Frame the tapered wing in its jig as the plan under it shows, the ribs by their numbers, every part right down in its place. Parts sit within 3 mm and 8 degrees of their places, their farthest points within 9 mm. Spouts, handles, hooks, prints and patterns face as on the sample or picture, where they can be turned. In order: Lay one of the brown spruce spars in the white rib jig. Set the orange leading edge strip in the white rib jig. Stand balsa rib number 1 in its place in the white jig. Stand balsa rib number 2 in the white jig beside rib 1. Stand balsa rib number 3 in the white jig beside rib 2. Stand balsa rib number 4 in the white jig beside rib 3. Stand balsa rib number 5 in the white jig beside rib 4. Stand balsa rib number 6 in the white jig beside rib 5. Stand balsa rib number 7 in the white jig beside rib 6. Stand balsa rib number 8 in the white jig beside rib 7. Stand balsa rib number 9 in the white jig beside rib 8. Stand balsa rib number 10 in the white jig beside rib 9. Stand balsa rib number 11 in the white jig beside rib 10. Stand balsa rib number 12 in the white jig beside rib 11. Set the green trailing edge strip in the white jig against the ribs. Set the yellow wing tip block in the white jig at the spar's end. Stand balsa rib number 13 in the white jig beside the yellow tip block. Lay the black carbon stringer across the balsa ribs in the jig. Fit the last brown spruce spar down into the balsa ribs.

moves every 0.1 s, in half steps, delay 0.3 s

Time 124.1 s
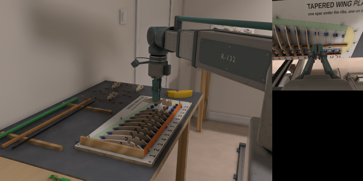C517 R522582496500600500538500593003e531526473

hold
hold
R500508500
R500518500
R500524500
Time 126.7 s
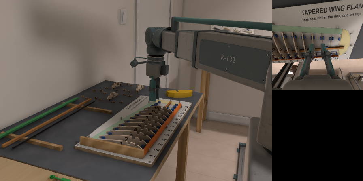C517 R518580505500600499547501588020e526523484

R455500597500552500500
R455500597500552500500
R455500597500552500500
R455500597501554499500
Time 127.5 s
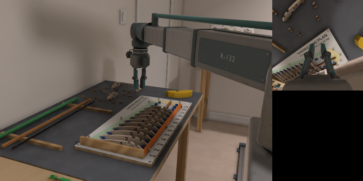C517 R503579536500600499587501549020e512523515

R453500598500552500500
R453500598500552500500
R455500597500552500500
R455500597500554500500
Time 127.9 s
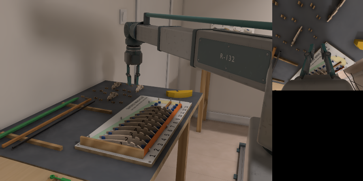C517 R496579551500600499598500522020e505523530

R455500597501554499500
R453502598501552499500
R450502601503550500500
R447510609501542501500
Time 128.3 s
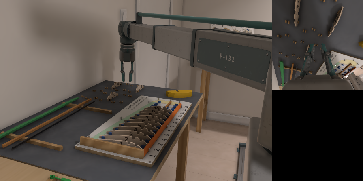C517 R489579566500600499600500493020e498523546

R447518612501530501500
R459532587500518500500
R477540551
R491532520
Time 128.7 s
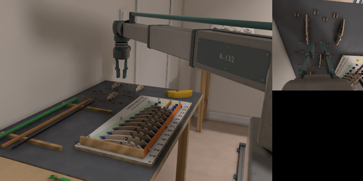C517 R481580583500600500595500468020e490524562

R499518504
hold
hold
hold
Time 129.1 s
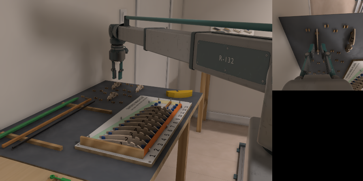C517 R477585591500600500593500462020e487528568

R500514500
R500528500
R501536501
R501534501
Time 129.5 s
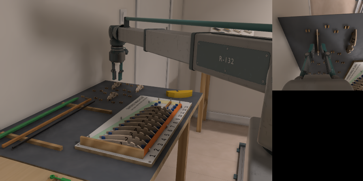C517 R477586591500600500593500462020e487529568

R501522501
hold
R500504500
R500500500500500500480
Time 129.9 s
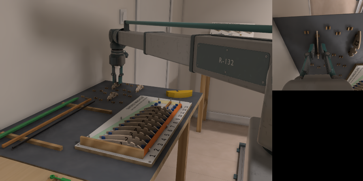C517 R477591591500600500593500462020e487533569

R500500500
hold
hold
hold
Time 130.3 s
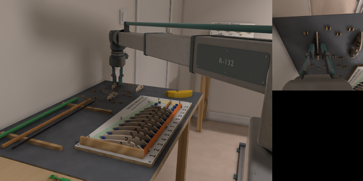C517 R477592591500600500593500462018e487534569

hold
R500496500
R500480500
R501458496
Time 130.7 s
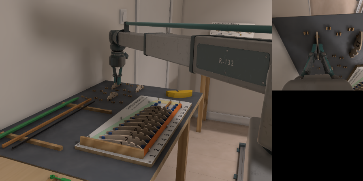C517 R477592591500600500593500462003e487534569

R510434482500494500500
R520422461500488500500
R534434440500474500500
R542456423500464500500
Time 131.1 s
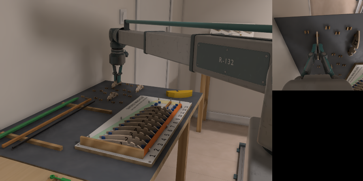C517 R477587591500600500593500463003e487529568

R547480416500456500500
R547492416500452500500
R547496416500452500500
R547498416500450500500
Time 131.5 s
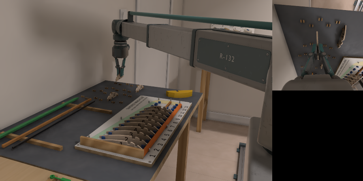C517 R483578580500600500598500479003e493522557

R547498416500450500500
R547500416500450500500
R547500416499452499500
R547500416499452499500
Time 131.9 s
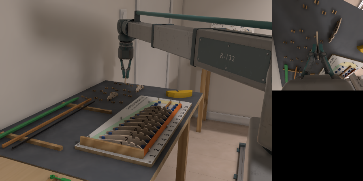C517 R491578567500600500600500506003e500521544

R547500416499452499500
R547500416500450500500
R547500416500450500500
R547500416500450500500
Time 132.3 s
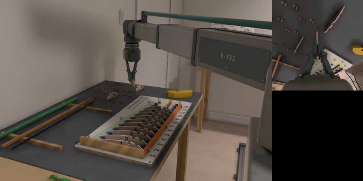C517 R498578554500600500595500532003e507521530

R547500416499450499500
R547500416499450499500
R547500416499452499500
R545500417500452500500
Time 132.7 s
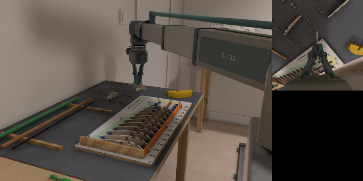C517 R505578540500600500583500556003e514521517

R547500416499452501500
R545500414499450501500
R548500412499450499500
R548502409499452499500
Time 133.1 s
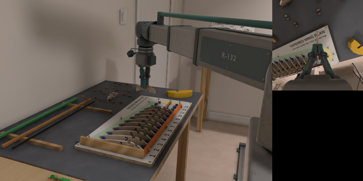C517 R513578527500600500565500576003e521521504

R554510403499464499500
R554518403500474500500
R542530426
R525536457
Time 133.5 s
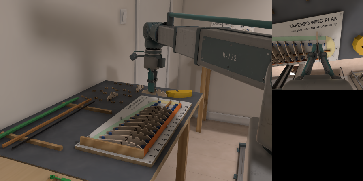C517 R520578513500600500543500590003e529522490

R509530483
hold
hold
R500502500
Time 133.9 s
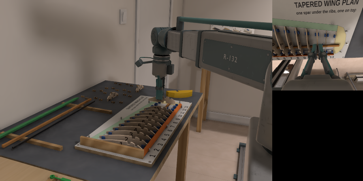C517 R525583504500600500538500593003e534526480

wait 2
R499508501499500501500
R499516501
R499524501
R500528500
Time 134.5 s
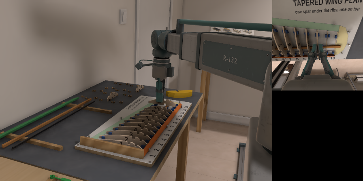C517 R526584504500600500538500593003e534527480

R500526500
R500522500
R500516500
hold
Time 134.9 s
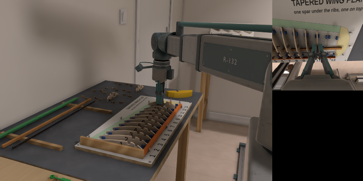C517 R525587504500600499538501593003e534530481

R500508500
hold
hold
R500508500500500500510
